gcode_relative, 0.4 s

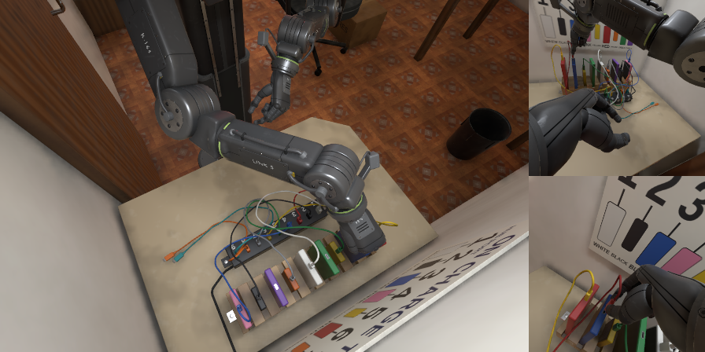R 674 -96 204, 0 25 -97, 100 -7 -1, 1, tips 13 29 104, 14 48 105, 6 38 53, -9 34 48, -18 34 44. L 313 -115 205, -20 -72 -66, -98 17 10, 11, tips 13 -23 104, 13 -56 106, 5 -37 62, -8 -34 55, -18 -33 50. Base. Camera 671 -340 759, -35 25 -90, 57 82 1

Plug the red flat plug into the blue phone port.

T1 G91 G1 X-0.1 Y-0.1 Z-0.5 A0.1 B0.1 C-0.3 S0.0
T2 G91 G1 X0.0 Y0.0 Z0.0 A0.0 B0.0 C0.0 S11.5
